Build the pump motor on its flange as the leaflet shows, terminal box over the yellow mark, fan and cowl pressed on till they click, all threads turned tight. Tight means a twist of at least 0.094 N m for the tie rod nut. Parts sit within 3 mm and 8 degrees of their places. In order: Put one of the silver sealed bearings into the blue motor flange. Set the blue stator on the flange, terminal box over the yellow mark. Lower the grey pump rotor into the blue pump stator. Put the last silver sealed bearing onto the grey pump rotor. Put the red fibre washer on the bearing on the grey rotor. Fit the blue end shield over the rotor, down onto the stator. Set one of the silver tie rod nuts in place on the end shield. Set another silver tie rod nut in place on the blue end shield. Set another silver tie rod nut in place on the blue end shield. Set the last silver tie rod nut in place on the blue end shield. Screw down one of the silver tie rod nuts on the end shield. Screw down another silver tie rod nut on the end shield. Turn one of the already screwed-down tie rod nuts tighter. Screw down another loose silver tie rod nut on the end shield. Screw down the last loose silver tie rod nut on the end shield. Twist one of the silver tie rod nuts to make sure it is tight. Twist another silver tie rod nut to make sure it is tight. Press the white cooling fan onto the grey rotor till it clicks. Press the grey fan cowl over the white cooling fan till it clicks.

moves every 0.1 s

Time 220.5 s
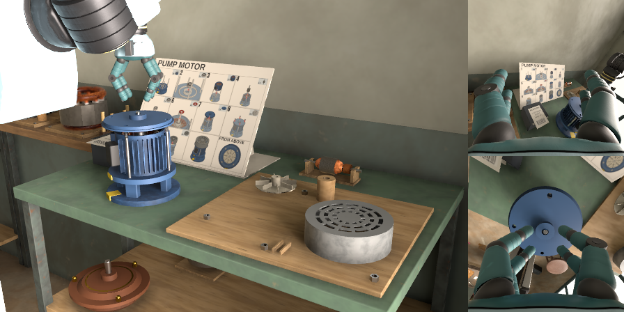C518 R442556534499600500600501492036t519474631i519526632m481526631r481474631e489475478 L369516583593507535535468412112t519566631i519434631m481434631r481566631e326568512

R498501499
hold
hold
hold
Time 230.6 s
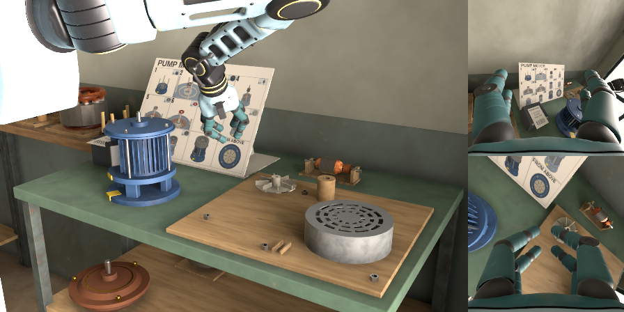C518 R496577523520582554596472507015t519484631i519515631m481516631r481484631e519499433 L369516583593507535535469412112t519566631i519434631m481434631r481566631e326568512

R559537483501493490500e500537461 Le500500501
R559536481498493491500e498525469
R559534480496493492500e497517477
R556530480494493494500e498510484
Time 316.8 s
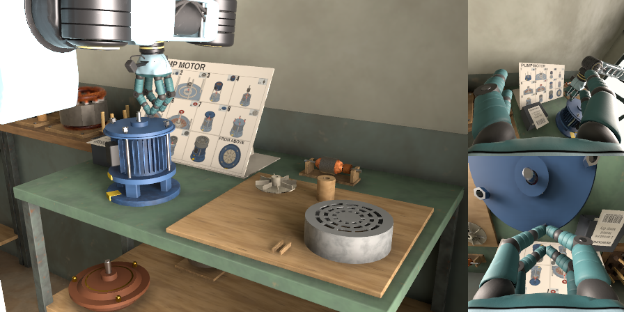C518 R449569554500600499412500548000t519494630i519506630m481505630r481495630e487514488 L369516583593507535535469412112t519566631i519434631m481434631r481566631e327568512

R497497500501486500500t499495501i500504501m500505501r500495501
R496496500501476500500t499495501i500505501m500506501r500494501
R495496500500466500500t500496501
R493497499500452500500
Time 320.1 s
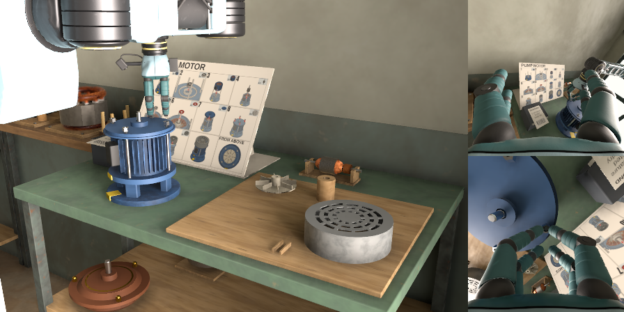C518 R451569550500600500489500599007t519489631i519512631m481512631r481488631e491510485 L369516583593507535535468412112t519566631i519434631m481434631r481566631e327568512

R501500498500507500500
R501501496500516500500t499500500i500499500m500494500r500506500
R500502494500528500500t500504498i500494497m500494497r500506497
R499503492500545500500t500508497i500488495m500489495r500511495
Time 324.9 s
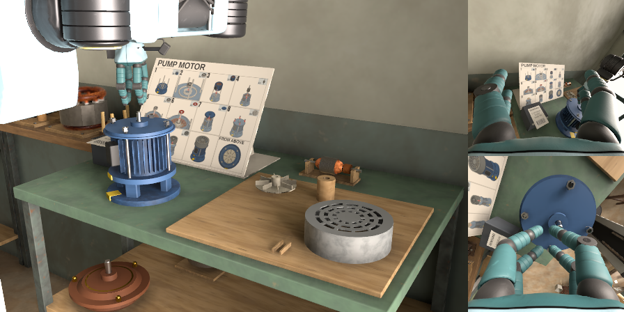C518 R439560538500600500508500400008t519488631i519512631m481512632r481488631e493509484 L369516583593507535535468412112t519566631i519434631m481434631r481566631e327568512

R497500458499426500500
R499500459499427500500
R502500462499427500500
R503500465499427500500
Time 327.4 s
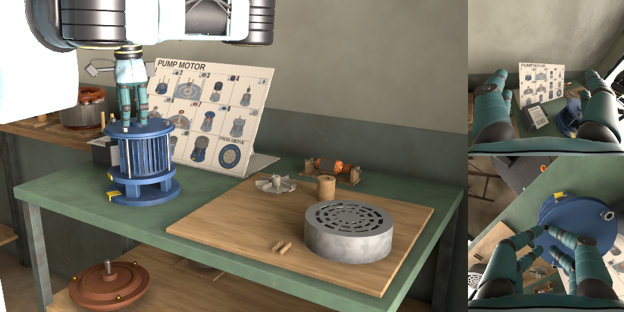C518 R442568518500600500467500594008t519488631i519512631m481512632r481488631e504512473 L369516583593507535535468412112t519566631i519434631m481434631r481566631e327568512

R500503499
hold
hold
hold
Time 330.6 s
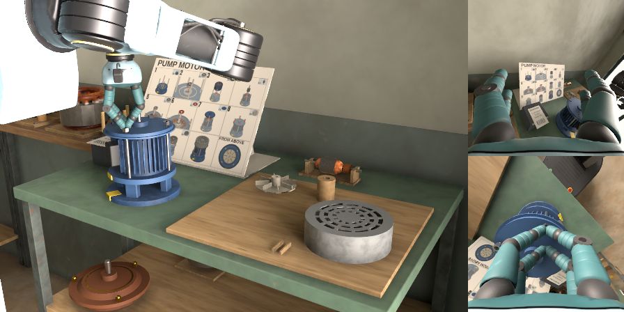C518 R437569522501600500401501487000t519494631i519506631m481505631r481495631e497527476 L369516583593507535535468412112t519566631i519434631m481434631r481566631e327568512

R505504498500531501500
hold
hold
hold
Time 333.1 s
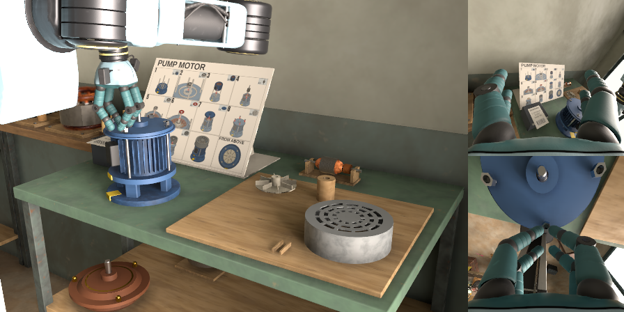C518 R436568512500600500598500478006t518489631i519512631m481512631r481488631e502516475 L369516583593507535535468412112t519566631i519434631m481434631r481566631e327568512

R512500498500429500500
R512500500500429500500
R511500503500429500500
R509499505500429500500
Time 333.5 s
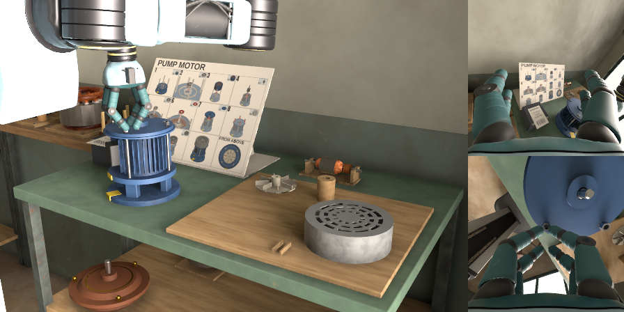C518 R440568513500600500580500559006t518489631i519512631m481512631r481488631e505514472 L369516583593507535535468412112t519566631i519434631m481434631r481566631e327568512

R508499507500429500500
R506500509500429500500
R504501510500429500500
R501501510500430500500
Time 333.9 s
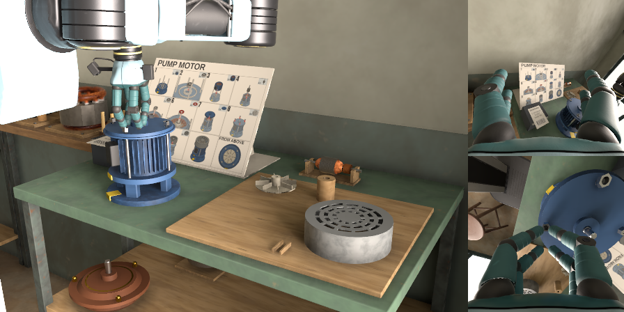C518 R442568517500600500508500600006t518489631i519512631m481512631r481488631e505512472 L369516583593507535535468412112t519566631i519434631m481434631r481566631e326568512

R500502508500439500500
R499503506500451500500
R499503503500469500500
hold
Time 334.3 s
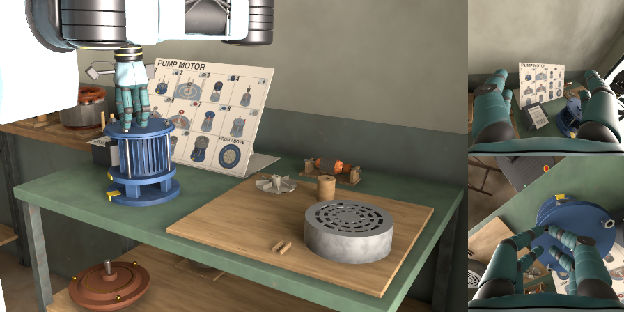C518 R442569519500600500457500590006t518489631i519512631m481512631r481488631e504512474 L369516583593507535535468412112t519566631i519434631m481434631r481566631e326568512

hold
hold
hold
R500500498500503500500t500505500i500495500m500495500r500505500
R501501497500507500500
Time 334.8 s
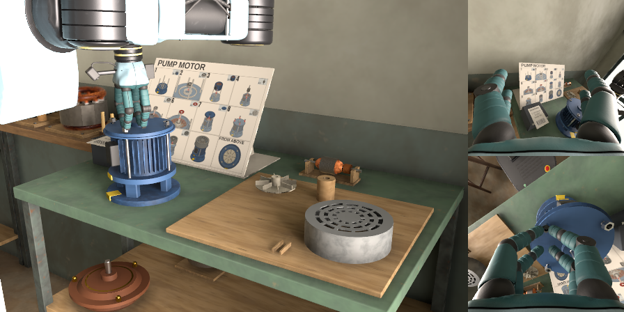C518 R442569519500600500454500589005t518490631i519511631m481511631r481489631e503512474 L369516583593507535535468412112t519566631i519434631m481434631r481566631e326568512

R501501496500517500500i500499500m500495500r500505500
R502502494500528500500t500504498i500495498m500496498r500504498
R502503491500545500500t500509496i500486494m500488494r500512494
R501504489500560500500t500513493i500478489m500481489r500519489
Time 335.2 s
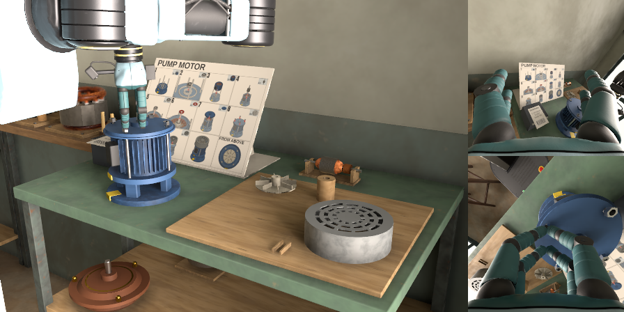C518 R442569518499600500482500598000t518494631i519507631m481506631r481494630e504513473 L369516583593507535535468412112t519566631i519434631m481434631r481566631e327568512

R499503488500569499500t500514493i500478488m500479488r500521488
R497503487500573499500
R494503488500573499500
R492503490500574500500t500514493
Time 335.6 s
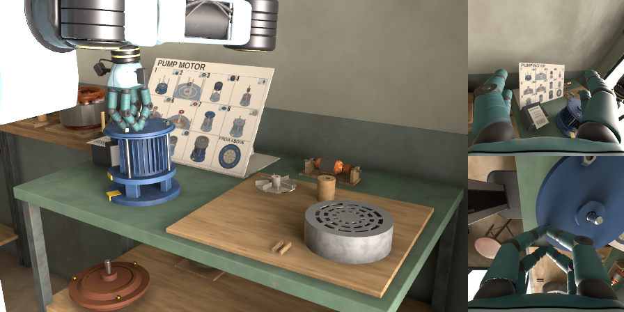C518 R441569514500600501561500579000t519494630i519507631m481505630r481495630e505514472 L369516583593507535535468412112t519566631i519434631m481434631r481566631e327568512

R491503492500574500500
R490503494499574500500
R489503497499573500500
R489503499499573500500
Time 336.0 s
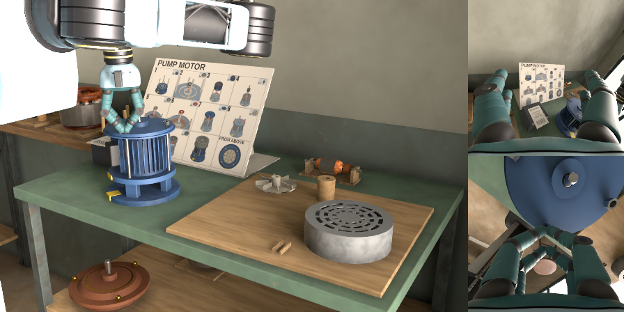C518 R438569512500600500600500503000t519495630i519507630m481505630r481495630e503517473 L369516583593507535535468412112t519566631i519434631m481434631r481566631e327568512

R490503501500574500500
R490503503500574500500
R492503506500574500500
R494503507500574501500
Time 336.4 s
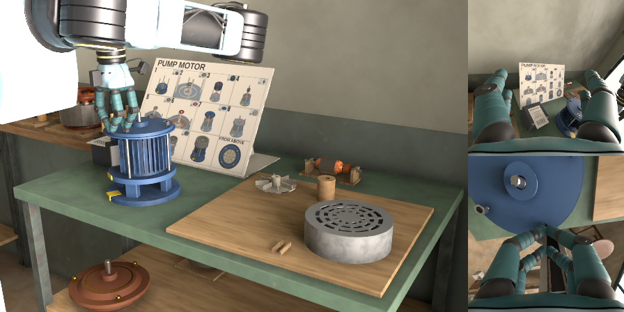C518 R434569514501600500566500425000t519494630i519507630m481505630r481495630e500520476 L369516583593507535535468412112t519566631i519434631m481434631r481566631e326568512

R496503508500574501500
R498503509500574501500
R501503509500574500500
R503503509500574500500
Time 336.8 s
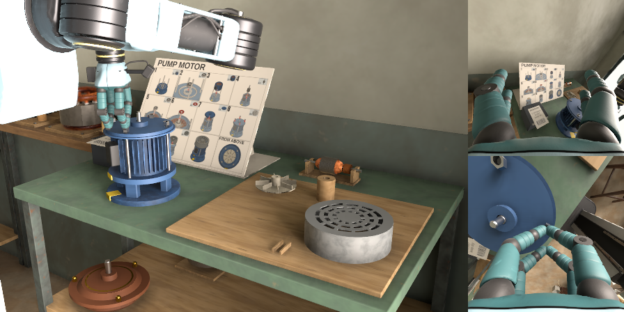C518 R433569518501600500484500401000t519494630i519507630m481505630r481495630e497523478 L369516583593507535535468412112t519566631i519434631m481434631r481566631e327568512

R506503508500573501500
R508503507500573501500
R510503505500574501500
R510503503500572500500
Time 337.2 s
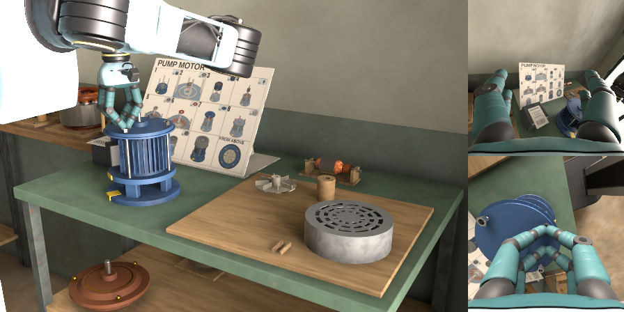C518 R435569521500600499414500449000t519494630i519507630m481505630r481495630e497526477 L369516583593507535535468412112t519566631i519434631m481434631r481566631e326568512

R510503500501563500500
R508503499501550500500
R505503498501532500500
hold
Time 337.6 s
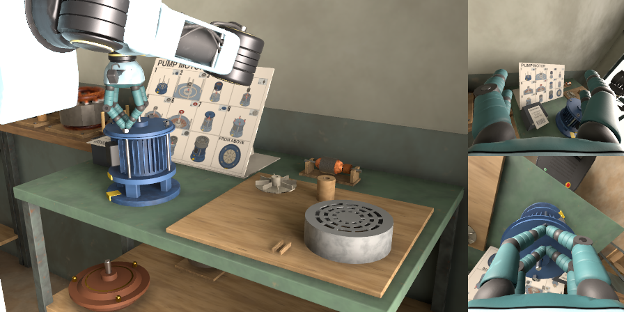C518 R438569522500600500401500510000t519494630i519507630m481505630r481495630e497528475 L369516583593507535535468412112t519566631i519434631m481434631r481566631e327568512

hold
hold
hold
R500502498500498500500t500513494i500481490m500482490r500518490
R499500498500496500500t500505497i500490495m500491495r500509495
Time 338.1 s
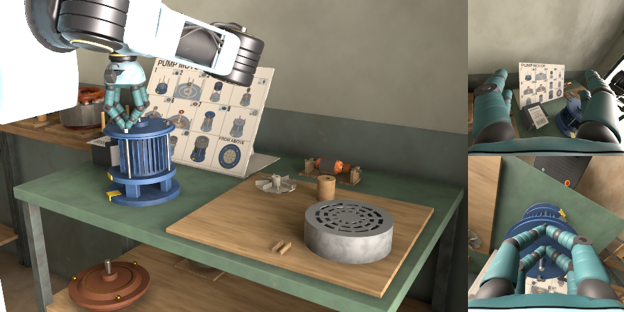C518 R438569522500600500401500514000t519494630i519507630m481505630r481495630e497528475 L369516583593507535535468412112t519566631i519434631m481434631r481566631e327568512

R498499498500491500500t500497500i500501500m500502500r500498500
R498497498501486500500t500494501i500505501m500506501r500494501
R496496498501476500500e501489504
R495496498500466500500e502481506
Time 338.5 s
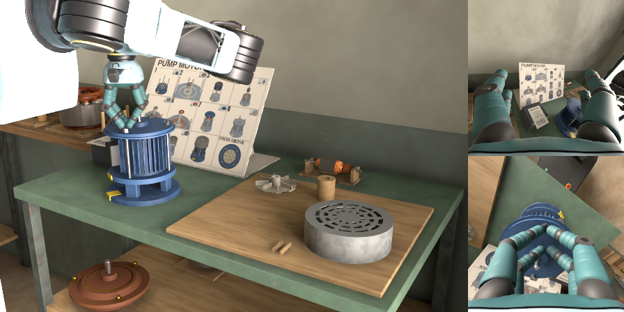C518 R437568521500600500400500498004t519489631i519510631m481510631r481490631e497527476 L369516583593507535535468412112t519566631i519434631m481434631r481566631e326568513

R493497497500452500500e501479507
R492498495500440500500
R491499493500433501500
R492499491500430500500
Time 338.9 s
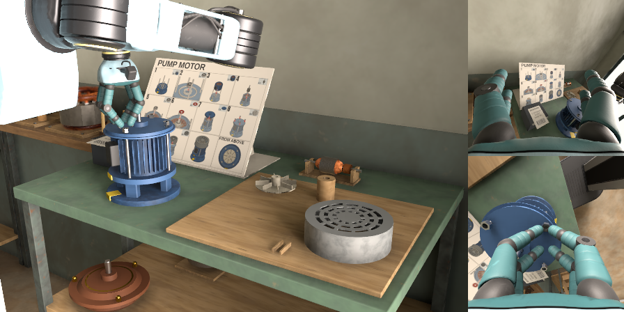C518 R435568521500600500422500438007t519488631i519511631m481512631r481489631e498521478 L369516583593507535535468412112t519566631i519434631m481434631r481566631e326568513

R494500489500429500500
R496500488500429500500
R499500488500429500500
R501499487500429500500
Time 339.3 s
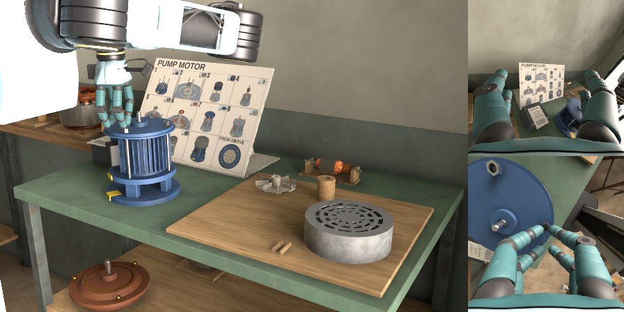C518 R433568517500600500496500400007t519488631i519511631m481512631r481489631e498519478 L369516583593507535535468412112t519566631i519434631m481434631r481566631e326568513

R503499488500429500500
R505500488499429500500
R507500490499429500500
R509500492500429500500
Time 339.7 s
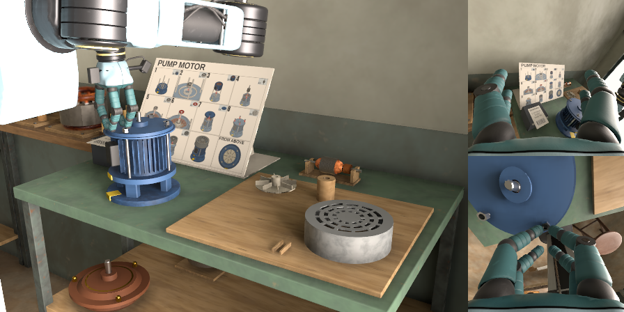C518 R434568514500600500565500424007t519488631i519511631m481512631r481489631e501517476 L369516583593507535535468412112t519566631i519434631m481434631r481566631e326568513

R511499494500429500500
R511499495500429500500
R512500498500429500500
R511500501500429500500
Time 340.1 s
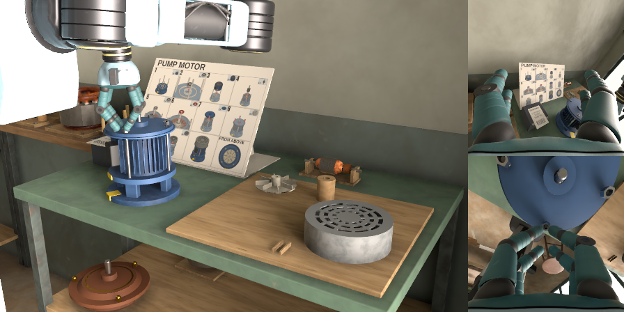C518 R438568512500600500600500510007t519488631i519511631m481512631r481489631e504515473 L369516583593507535535468412112t519566631i519434631m481434631r481566631e326568513

R511500503500429500500
R510499505500428500500
R508499507500428500500
R506500509500429500500
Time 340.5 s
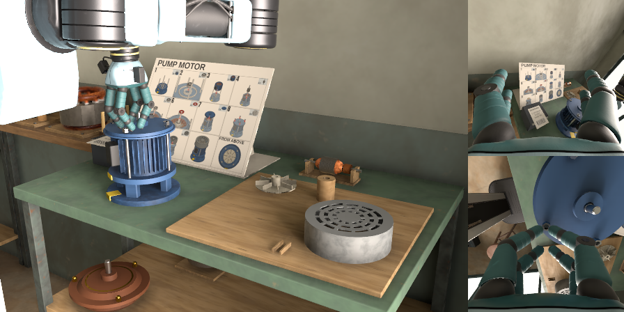C518 R441568514500600500557500582007t519488631i519511631m481512631r481489631e505513472 L369516583593507535535468412112t519566631i519434631m481434631r481566631e326568513

R504501509500429500500
R502501509500431500500
R500502508500439500500
R499503506500451500500
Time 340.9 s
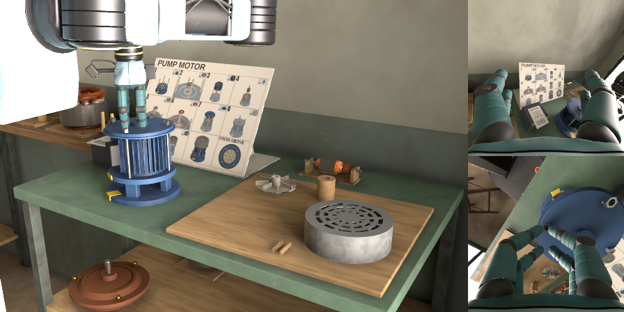C518 R442568518500600500479500598007t519488631i519511631m481512631r481489631e504512473 L369516583593507535535468412112t519566631i519434631m481434631r481566631e326568513

R498503503500469500500
R499501501
hold
hold
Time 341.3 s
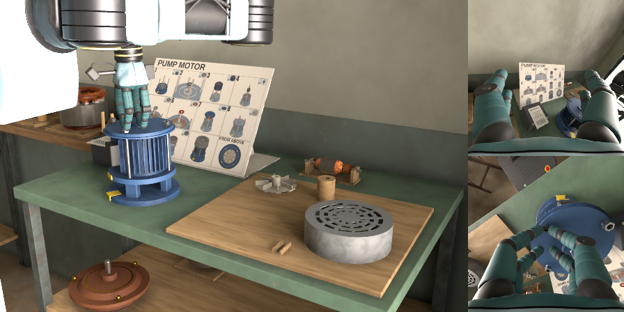C518 R442569519500600500453500588007t519488631i519511631m481512631r481489631e503512474 L369516583593507535535468412112t519566631i519434631m481434631r481566631e326568513

hold
R501500498500503500500t500506500i500495500m500495500r500505500
R501501497500507500500
R501502496500517500500t500506500i500494500m500495500r500505500
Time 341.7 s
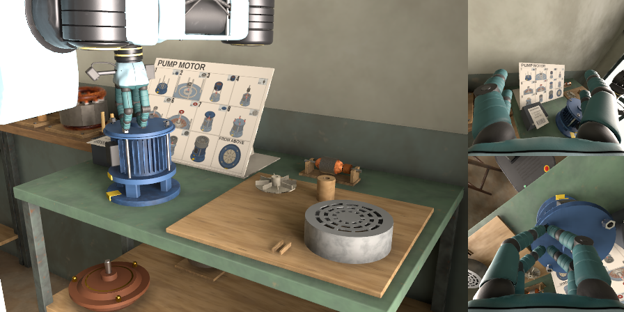C518 R442569519500600500456500590001t519492632i519509632m481509631r481492631e504512474 L369516583593507535535468412112t519566631i519434631m481434631r481566631e326568513

R502503494500528500500t500502499i500497499m500498499r500502499
R502504491500545500500t500508496i500489495m500490495r500510495
R501504489500559499500t500513494i500481490m500482491r500518491
R499504487500569499500t500516492i500477487m500478488r500522488
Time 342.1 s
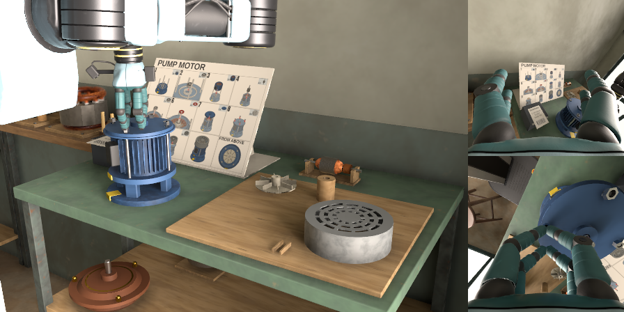C518 R442569516500600500511500599000t519494631i519507631m481506630r481495630e505513472 L369516583593507535535468412112t519566631i519434631m481434631r481566631e326568513

R497504487500573499500
R495504489500574500500
R493504490500574500500
R491504492499574500500
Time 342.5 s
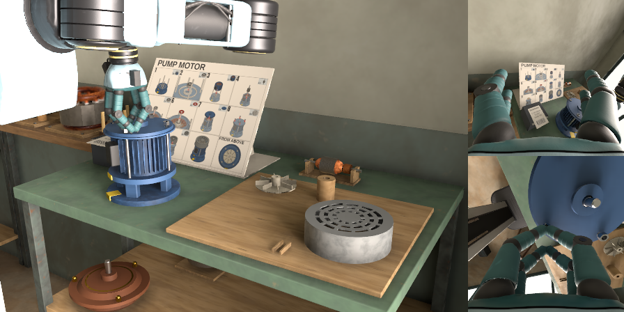C518 R440569513500600501584500555000t520495631i519507631m481505630r481495630e505515471 L369516583593507535535468412112t519566631i519434631m481434631r481566631e326568513

R490504494499573500500
R489504497499573500500
R489504499499574500500
R490504501499574500500e491506509
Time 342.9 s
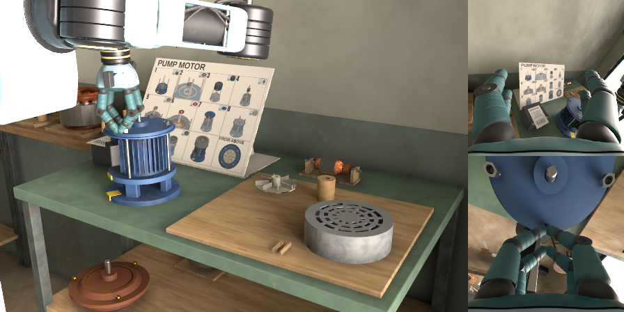C518 R437569513500600501598500482000t520495631i519507631m481505630r481495630e503518474 L369516583593507535535468412112t519566631i519434631m481434631r481566631e326568513

R491504504499574500500
R492504506499574500500
R494504507500574500500
R497504508500574501500
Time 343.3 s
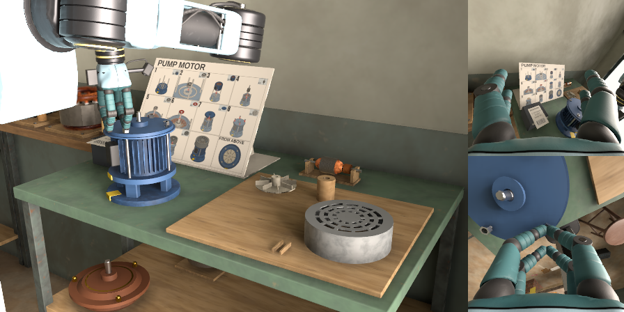C518 R433569515501600500538500408000t520495631i519507631m481505630r481495630e499519477 L369516583593507535535468412112t519566631i519434631m481434631r481566631e327568512

R499504509500573501500
R501504509500574501500
R504504509500574501500
R506504508500574500500
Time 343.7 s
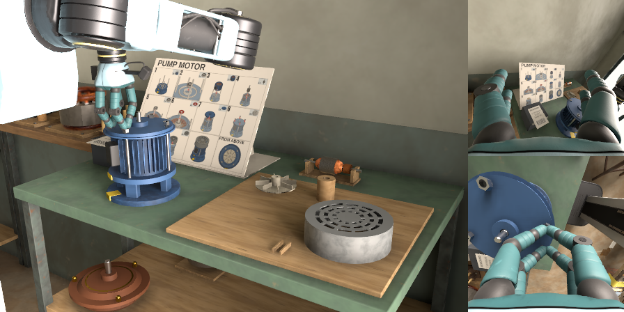C518 R434569519500600500453500412000t520495631i519507631m481505630r481495630e497522478 L369516583593507535535468412112t519566631i519434631m481434631r481566631e327568512

R508504507500574501500
R509504504500574500500
R510504503500572501500
R510504500500563500500
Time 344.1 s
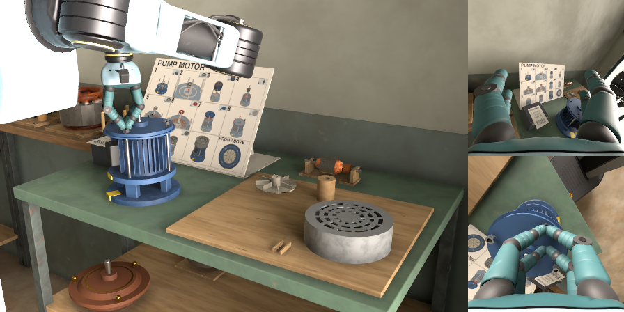C518 R436569521500600499405500469000t519495631i519507631m481505630r481495630e497525477 L369516583593507535535468412112t519566631i519434631m481434631r481566631e327568512

R508504499501550500500
R505504498501531500500
R502504498501515500500
hold
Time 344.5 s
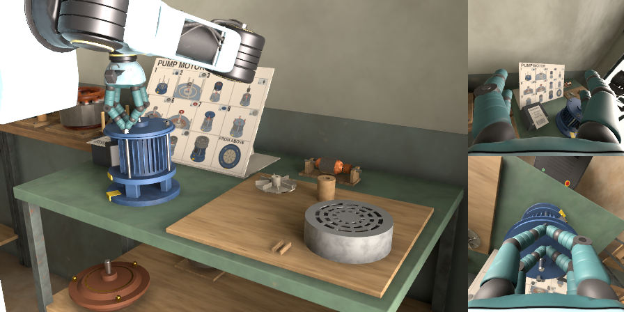C518 R438569522500600500401500514000t519495631i519507631m481505630r481495630e498527475 L369516583593507535535468412112t519566631i519434631m481434631r481566631e327568512

hold
hold
R500502499500499500500t499515492
R499501499500496500500t499510494i500484491m500485492r500514492
R499499499501491500500t499501498i500495497m500497498r500503498
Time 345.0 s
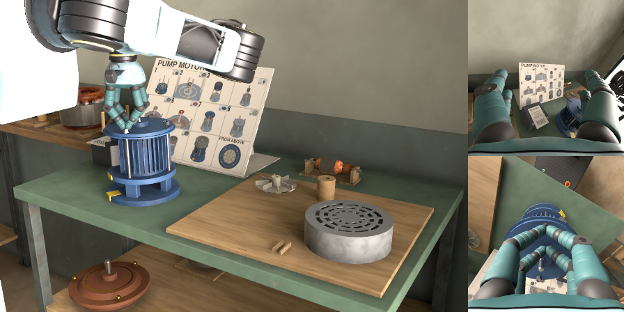C518 R438569522500600499401500511000t519494631i519507631m481506630r481495630e498527476 L369516583593507535535468412112t519566631i519434631m481434631r481566631e327568512

R498497498501485500500t499495500i500504500m500505500r500495500
R496496498501476500500t500494501i500505501m500506501r500494501
R495496498500466500500
R492497496500452500500
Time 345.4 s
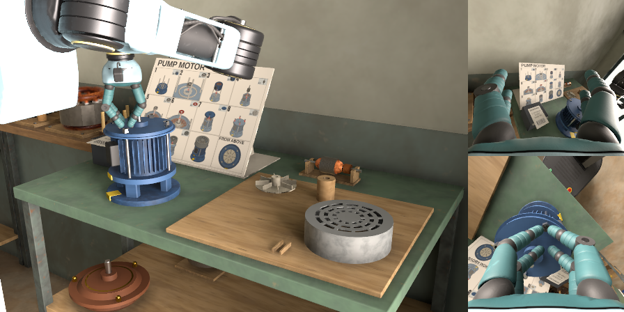C518 R437568522500600500402500480006t519489631i519511631m481511631r481489631e498526476 L369516583593507535535468412112t519566631i519434631m481434631r481566631e326568512

R491499495500440500500
R491500493500433500500
R492500491500430500500
R494500489500429500500
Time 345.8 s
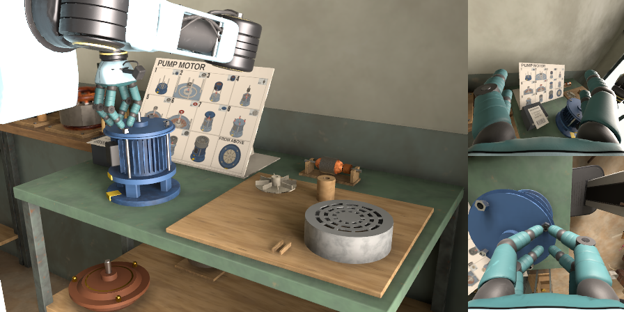C518 R434568519500600500446500416007t519488631i519511631m481512631r481489631e497523478 L369516583593507535535468412112t519566631i519434631m481434631r481566631e327568512

R496499488500429500500
R499499487500429500500
R501499487500429500500
R504500488500429500500
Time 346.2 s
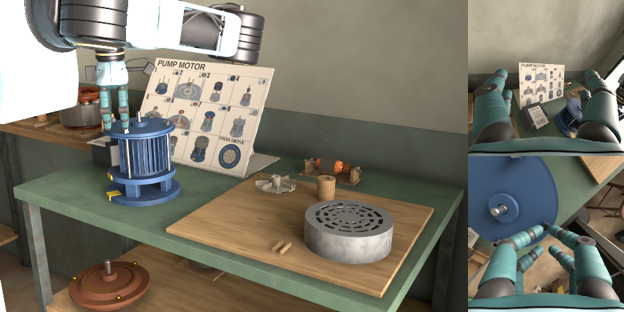C518 R433568516500600500517500402007t519488631i519511631m481512631r481489631e499520477 L369516583593507535535468412112t519566631i519434631m481434631r481566631e327568512

R506500489499429500500
R507500490499429500500
R509499492500429500500
R510500493500429500500
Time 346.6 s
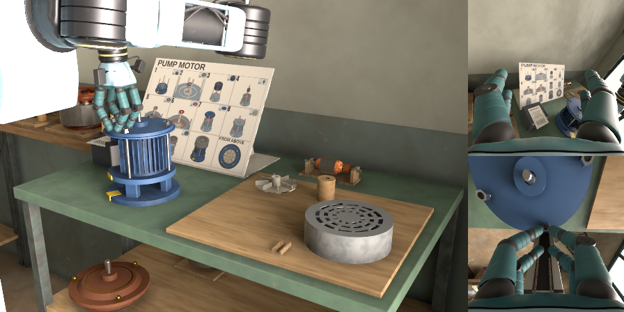C518 R436568513500600500591500458007t519488631i519511631m481512631r481489631e501518475 L369516583593507535535468412112t519566631i519434631m481434631r481566631e327568512

R511500495500429500500
R512500498500429500500
R512499501500429500500
R511499504500429500500
